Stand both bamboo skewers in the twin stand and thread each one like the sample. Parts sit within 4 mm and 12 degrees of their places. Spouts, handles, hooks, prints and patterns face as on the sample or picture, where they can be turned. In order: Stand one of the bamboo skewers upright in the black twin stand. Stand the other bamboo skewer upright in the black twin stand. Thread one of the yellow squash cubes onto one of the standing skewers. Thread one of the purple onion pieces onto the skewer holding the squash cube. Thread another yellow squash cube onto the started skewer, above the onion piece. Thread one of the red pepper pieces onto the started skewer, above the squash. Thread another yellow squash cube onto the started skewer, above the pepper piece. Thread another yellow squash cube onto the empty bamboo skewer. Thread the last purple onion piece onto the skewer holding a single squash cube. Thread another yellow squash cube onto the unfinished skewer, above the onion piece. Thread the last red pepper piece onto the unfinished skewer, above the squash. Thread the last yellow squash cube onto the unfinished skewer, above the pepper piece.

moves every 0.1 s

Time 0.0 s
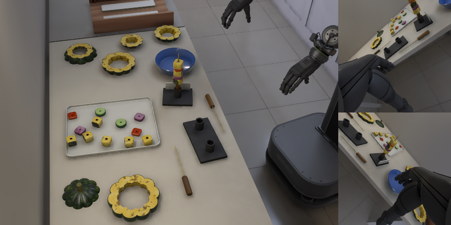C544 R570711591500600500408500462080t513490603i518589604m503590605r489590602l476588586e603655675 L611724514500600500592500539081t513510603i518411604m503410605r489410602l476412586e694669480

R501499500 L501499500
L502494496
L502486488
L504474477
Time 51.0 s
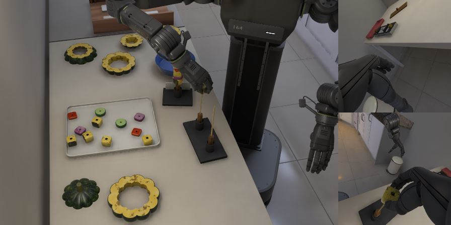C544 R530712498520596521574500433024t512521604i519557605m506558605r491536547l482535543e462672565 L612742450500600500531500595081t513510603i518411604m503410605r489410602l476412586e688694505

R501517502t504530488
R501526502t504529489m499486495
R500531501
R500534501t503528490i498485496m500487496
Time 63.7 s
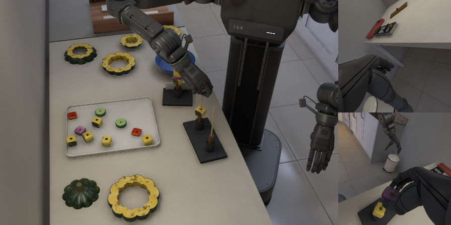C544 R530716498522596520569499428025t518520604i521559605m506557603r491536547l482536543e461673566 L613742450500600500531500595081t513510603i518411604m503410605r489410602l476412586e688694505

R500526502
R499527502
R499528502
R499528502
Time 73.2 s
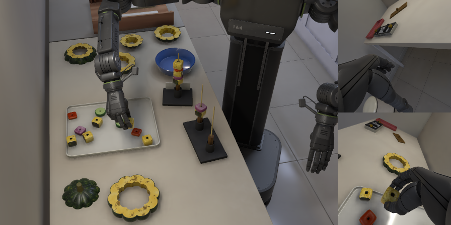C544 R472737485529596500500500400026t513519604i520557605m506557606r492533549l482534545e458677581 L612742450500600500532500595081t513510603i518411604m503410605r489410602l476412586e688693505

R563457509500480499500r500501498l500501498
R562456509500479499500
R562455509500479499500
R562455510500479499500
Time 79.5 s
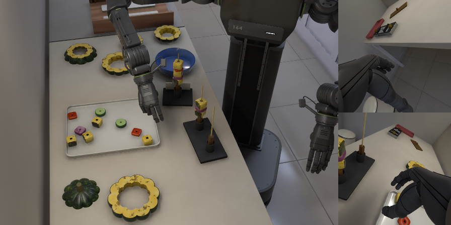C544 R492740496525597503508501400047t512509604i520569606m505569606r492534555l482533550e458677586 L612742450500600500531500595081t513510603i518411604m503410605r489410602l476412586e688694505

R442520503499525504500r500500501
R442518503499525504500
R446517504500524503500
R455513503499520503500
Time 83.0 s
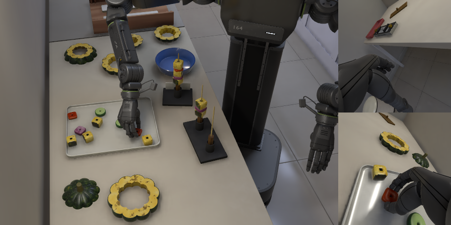C544 R475759494519598493470499405027t512519604i520558606m505559605r492534554l482533549e459682585 L612742450500600500531500595081t513510603i518411604m503410605r489410602l476412586e688694505

R506479502t502519495i499489497m500492498l501500498
R517464501500494500500t501515496m500493498r500500498l500500498
R528454501500488500500t501512497i499491498m500495499r500500498l500500498
R538449500500481500500r500500498l500500498e499484500
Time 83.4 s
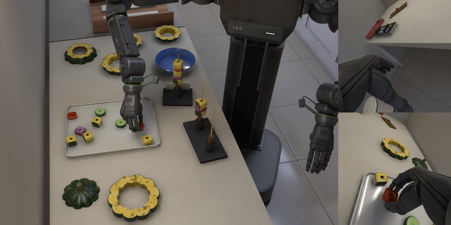C544 R479751494519598494474499403026t512520604i521558606m506559605r492533552l482533546e458680587 L612742450500600500532500595081t513510603i518411604m503410605r489410602l476412586e688694505

R544449500500477500500t502515497i498491498m500494499r500500498e499484497
R547449500500474500500t502517496i498490498m500493498r500500498l500501498e499484494
R548450500500473500500t502519495i498489497m499492497r500500498
R548450500501473500500i499489497r500501498
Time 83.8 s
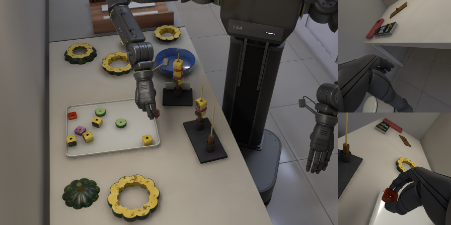C544 R491736494519598499497499400026t512520604i520558606m506559605r492533549l482534544e458675586 L612742450500600500531500595081t513510603i518411604m503410605r489410602l476412586e688694505

R548450500501473499500l500501499
R548450500501474499500m500493498
R548450500500474499500
R547451500500474499500r499501499
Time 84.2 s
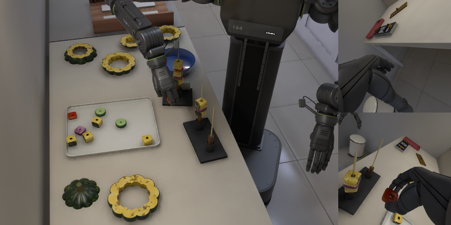C544 R508719494519598506529500404026t511520604i520558606m505559605r492534548l482535543e458671580 L612742450500600500531500595081t513510603i518411604m503410605r489410602l476412586e688694505

R545454500500475500500
R537461500500479500500e506485473
R528470501500484500500e506487478
R517482501
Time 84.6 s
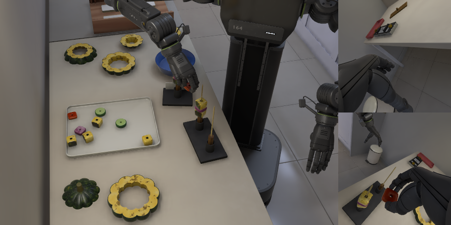C544 R520705494516598510551500414026t511520604i520558606m505559605r491535547l482535543e460666571 L612742449500600500531500595081t513510603i518411604m503410605r489410602l476412586e688694505

Rt503513497i499492498m500495499r500501499
R503497501
R501499501500499499500
hold
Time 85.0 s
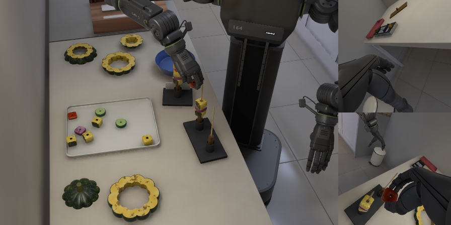C544 R523703494516598511555500416026t512519605i520558606m506559605r491536547l482535543e461665570 L612742450500600500531500595081t513510603i518411604m503410605r489410602l476412586e688694505

hold
hold
R505500504t502516496i498490498m500494498
R510500507
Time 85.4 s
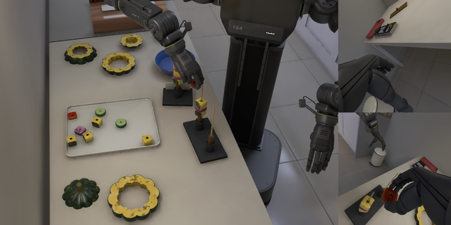C544 R523703494517598511555500417026t512520605i520558606m506559605r491536547l482535543e461665570 L612742450500600500531500595081t513510603i518411604m503410605r489410602l476412586e688694505

R516501511
R518502512i499490497
R516502511
R513503509t501516496
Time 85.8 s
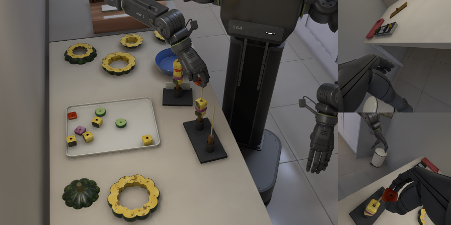C544 R528704497517598511555500417026t512520605i520558606m506559605r491536547l482535543e461665570 L612742450500600500531500595081t513510603i518411604m503410605r489410602l476412586e688694505

R508504506
R505506504
R502508502
R501509501
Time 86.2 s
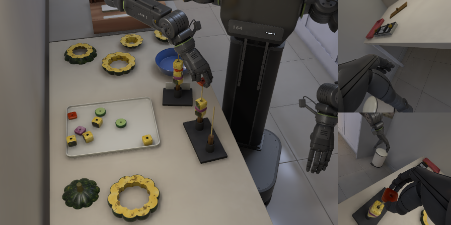C544 R530706498517598511555500416026t511520604i520558606m506559605r491536547l482535543e461665569 L612742450500600500531500595081t513510603i518411604m503410605r489410602l476412586e688694505

R500509501
R500509501
R499508501
R499508501t503518495i498490497m499493497
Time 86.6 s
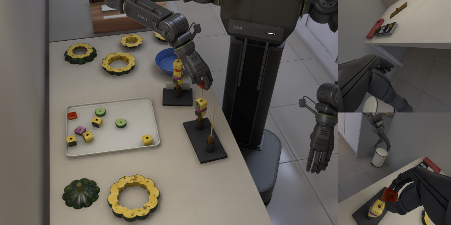C544 R530708498517598511555500417026t511520604i520557605m506559605r491536547l482535543e461666569 L612742450500600500531500595081t513510603i518411604m503410605r489410602l476412586e688694505

Rt503520494i498489497m499492497
Rt503522493i498488497
Rt503523493i499487497m500492498
R500504501
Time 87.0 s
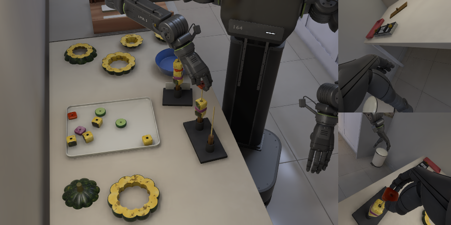C544 R530709498517598511555500417025t513520604i520558606m506558604r491536547l482535543e461667569 L612742450500600500531500595081t513510603i518411604m503410605r489410602l476412586e688694505

Rt502522493i498486496
hold
R500505501t502528490i497483495m499488496
R499506501t503529488i498482494m499487495
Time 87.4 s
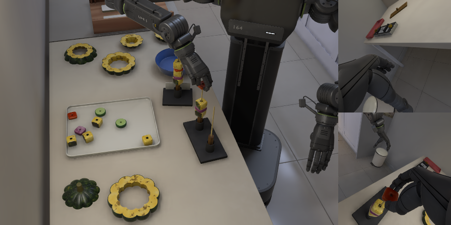C544 R530709498517598511555500417025t512521604i519558606m506558605r491536547l482535543e461667569 L612742450500600500531500595081t513510603i518411604m503410605r489410602l476412586e688694505

R499508501
R499510501
hold
R500508501
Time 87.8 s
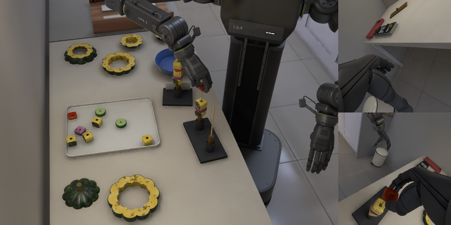C544 R530711498517598510555499417024t512521604i520557605m506558604r491536547l482535543e461668569 L612742450500600500531500595081t513510603i518411604m503410605r489410602l476412586e688694505

hold
hold
hold
hold
R500510502
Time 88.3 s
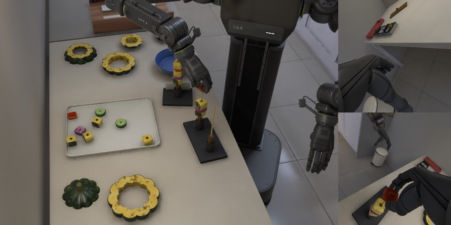C544 R530711498517598510555499417024t512521604i520557605m506558604r491536547l482535543e461668569 L612742450500600500531500595081t513510603i518411604m503410605r489410602l476412586e688694505

R500516502
R500522502e500503499
R499524502t503528490m499488496e500504499
R499525501e501506497
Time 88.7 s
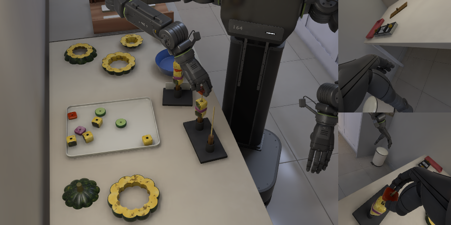C544 R530715498517598510555499417024t512521604i520557605m506558604r491536547l482535543e461669569 L612742450500600500531500595081t513510603i518411604m503410605r489410602l476412586e688694505

R499525501
R500525501
R500525502
R500522501
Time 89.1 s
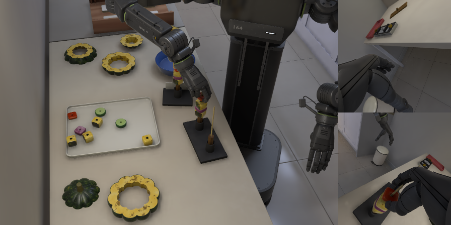C544 R530722498517598510555499417024t512521604i520557605m506558604r491536547l482535543e461671568 L612742450500600500531500595081t513510603i518411604m503410605r489410602l476412586e688694505

R500519502
R500514501
hold
hold
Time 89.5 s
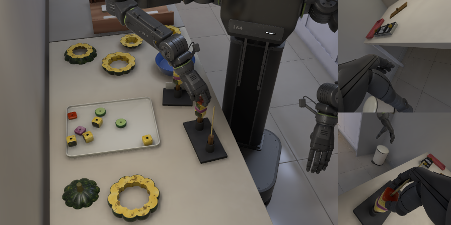C544 R530726498517598510555499416024t512521604i520557605m506558604r491536547l482535543e461672568 L612742450500600500531500595081t513510603i518411604m503410605r489410602l476412586e688694505

hold
R499503502t502515496i499492498m499494498
R499500502t500499500i500499500m500499500
R499499502i500501500m500501500
R500498501t500499500i500502500m500502500
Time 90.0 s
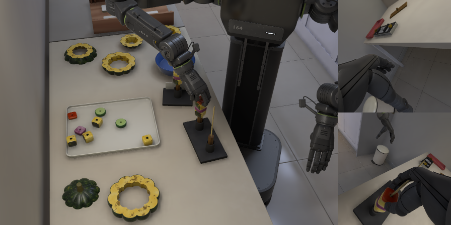C544 R530726498517598511555500416028t512517604i521558606m506559604r491536547l482535543e461672568 L612742449500600500531500595081t513510603i518411604m503410605r489410602l476412586e688694505

R500498501t500500499i500502500m500502500
R499497501t500499500i500502500m500502500
R495494500t501492500i499509500m500509500r500499503l500500501
R488492497500501500500l500498504
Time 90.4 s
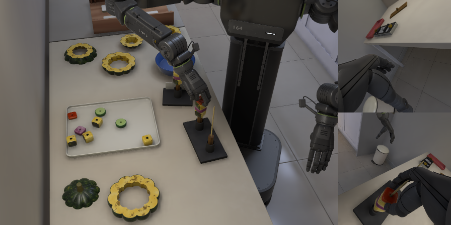C544 R529725498517598511555500417035t512515604i521562606m506563605r491536547l482535543e461672568 L612742449500600500531500595081t513510603i518411604m503410605r489410602l476412586e688694505

R473501493500502500500t501495501i499506500m499506501r500499506l500499503
R459513489501503499500m499501501r500500504
R448527487501505498500r500500502l501499503
R443534487501506497500m500499500r500500502
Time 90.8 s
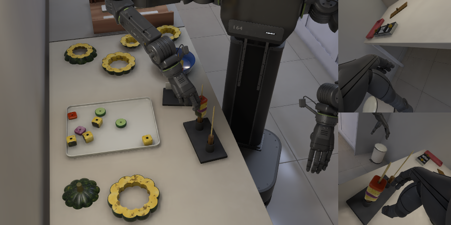C544 R519727495518598511553500415046t513510605i520568606m505569606r492535552l482533547e460674572 L612742450500600500531500595081t513510603i518411604m503410605r489410602l476412586e688694505

R441534485501507497500l500499503
R440530483501507498500r500500502
R438523479501507498500l500500501e502509493
R438517476501507498500
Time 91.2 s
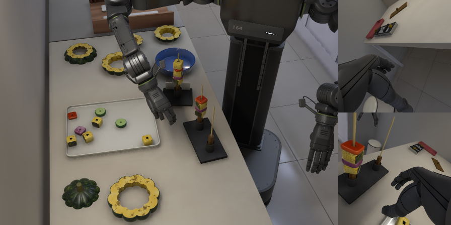C544 R500738489523597511546500411045t513510605i520568606m505568605r492535555l482532550e460678574 L612742450500600500531500595081t513510603i518411604m503410605r489410602l476412586e688694505

R440516475501507498500r500499501
R445517477501506498500
R455517482501505498500
R467514487501504499500
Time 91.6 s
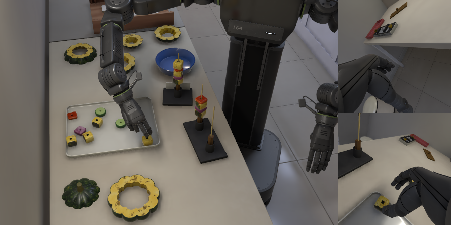C544 R481743482526596511540500408045t513510605i520568606m506568605r492534556l482532550e461682569 L612742449500600500531500595081t513510603i518411604m503410605r489410602l476412586e688694505

R481509492
hold
hold
hold
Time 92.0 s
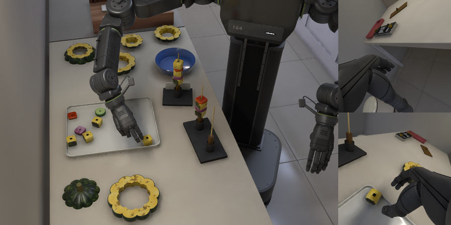C544 R476746479527596511538500408045t513510605i520568606m506568605r492534556l482532550e462684566 L612742450500600500531500595081t513510603i518411604m503410605r489410602l476412586e688694505

hold
R507504504499503500500
R514510507499506500500
R520519510500509500500
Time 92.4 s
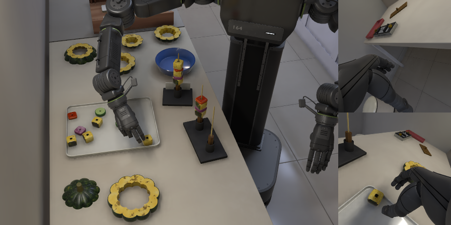C544 R479748480527596510535500406045t513510605i520568606m506568605r492534556l482532550e462684567 L612742449500600500531500595081t513510603i518411604m503410605r489410602l476412586e688694505

R523525510500509500500
R519526508500507500500
R513523505e501504499
R506515503
